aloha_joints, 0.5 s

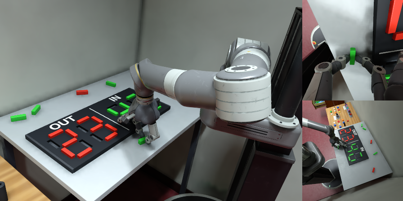R joints -91 82 -73 141 66 80 -37, 346 77 829, -5 -17 -98, 84 -54 5, 13, tips 0 -19 176, 30 125 157, 0 17 179, -30 125 157. Torso joints 795. Camera 154 883 1439, 20 -86 -48, -95 -28 11
[-1.588, 1.431, -1.268, 2.459, 1.158, 1.396, -0.641, 0.08, 0.000, -0.019, 0.176, 0.030, 0.125, 0.157, 0.000, 0.017, 0.179, -0.030, 0.125, 0.157, 0.795]

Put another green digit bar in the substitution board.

[-1.595, 1.403, -1.302, 2.468, 1.113, 1.398, -0.634, 0.00, 0.000, -0.007, 0.171, 0.030, 0.111, 0.168, 0.000, -0.002, 0.171, -0.030, 0.111, 0.168, 0.795]
